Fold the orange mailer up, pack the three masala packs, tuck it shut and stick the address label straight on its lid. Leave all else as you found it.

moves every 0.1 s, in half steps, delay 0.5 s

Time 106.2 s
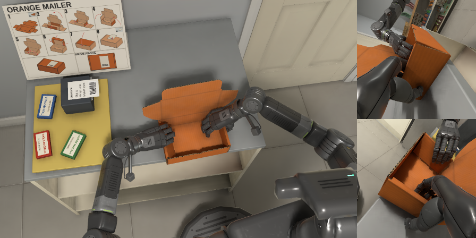C565 R542804375500600501402500479062t515508624i521585626m504586626r487586622l472588609e633766347 L489800367521582554404528494021t516460623i521423625m504425625r487425622l473424609e449759267

L510498503492488524500l500502500
Ri499501499 L510500503490484527500
Ri499502499 L510502503491484529500e483472510
L508504504489482529500t502475488i499510499m501507499r501501500
Ri500501500 L508506504489482529500t503472485i499512498
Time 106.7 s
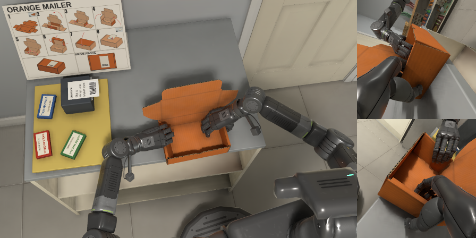C565 R542804375500600501402500479062t515508624i521584626m504585625r487586622l472588609e633766347 L489800367520582554404528494017t516458622i521425625m504427625r487428621l473426609e449759267

L506508504489482529500
Ri501499501m501497502 L504506505493488522500t503471485m500508499r500501500l500501500
L499506504498498505500
L495506504503506490500
L494506502505508485500
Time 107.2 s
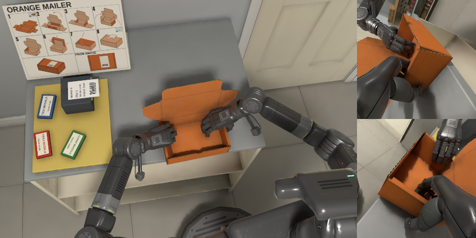C565 R542804375500600501402500479063t515508624i520586625m504586625r487586622l472588609e633766347 L490800367496587549402506481017t515460623i521426624m504429623r487431621l473427609e445753269

L494506502505508485500
Rm500497502 L494504502505510485500
Ri501498500 L495504504505510483500
L497502503505510483500
L496502501505510483500t503473487m501510497r500503499l500499500
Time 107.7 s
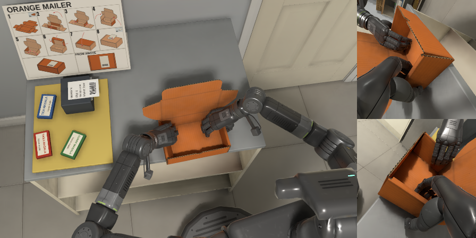C565 R542804375500600501402500479063t515508624i521586625m504586625r487586622l472588609e633766347 L490800367486588546403497476018t515460623i520426624m504428624r488430621l473428609e445752270

L496500501506510481500
Rm500497502 L499500503505508485500
Lt503476488i500515497m500511496l500501500
Rm499497502 L505498502501502497500
hold
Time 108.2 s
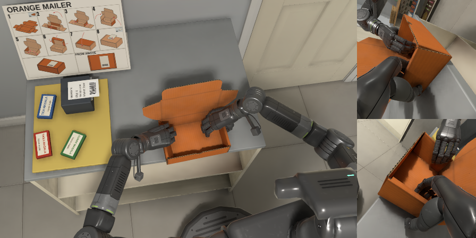C565 R542804375500600501402500479063t515508624i521586625m504586625r487586622l472588609e633766347 L489800367503586551402512484017t515458623i520425625m504427625r488429621l473428609e445754268

hold
Ri501498501 Lt502478488i500511497r500504499l500499500
hold
hold
Rm499498502
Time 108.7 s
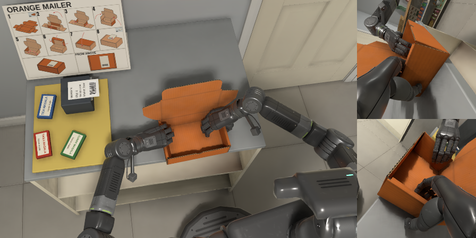C565 R542804375500600501402500479062t515508624i521585625m505585625r487586622l472588609e633766347 L488801367513584553403521490013t515455622i521427625m504428625r487429621l473428609e447756267

Lt502479489i500509498l500501500
hold
L505496502501502496500
L504496501502504493500
Rm499498502 L504494501501506491500r500504499l500499500
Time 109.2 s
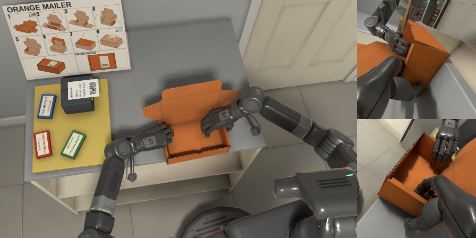C565 R542804375500600501402500479062t515508624i521585626m504585625r487586622l472588609e633766347 L488801367513584553403521490010t515455622i521429624m504430625r487430621l473428609e447756267

L504494501501506491500
L504494501502506489500
L504492501502506489500l499501500
L504492501503506490500m500506498
Ri501498500
